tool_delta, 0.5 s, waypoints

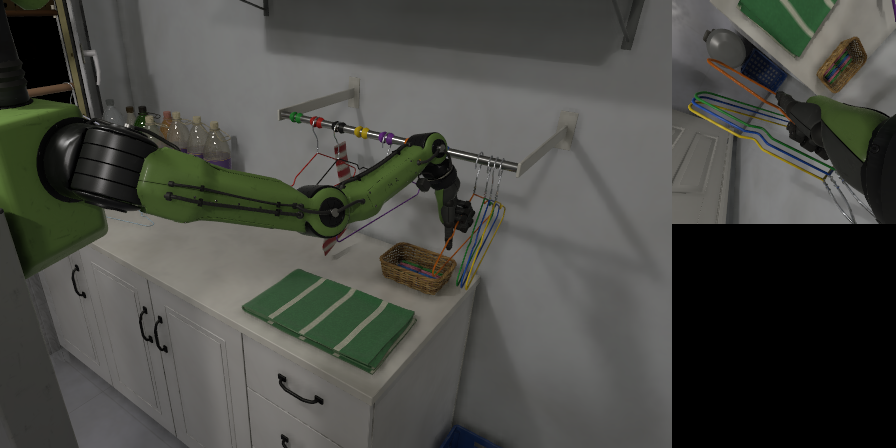R 326 507 959, 83 42 -36, -18 82 54, 0, tips 61 98 80, 23 46 56, 5 45 54, -12 42 47. Base. Camera 1733, 1 46 89, 100 -2 0

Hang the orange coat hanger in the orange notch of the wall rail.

R495510472497500501500t500500500i500502499m500503499r500502499 B500500500
